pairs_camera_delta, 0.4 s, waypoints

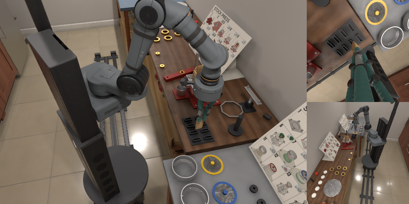R 195 61 904, 2 69 72, 29 69 -66, 11. Base. Camera 1648, -1 -69 -72

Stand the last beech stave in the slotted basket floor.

position x=+16 y=-111 z=+31 rotation rx=+0.9 ry=-18.8 rz=-18.9 grip=-11 | base forward=+0 left=+0 turn_left=+0.0
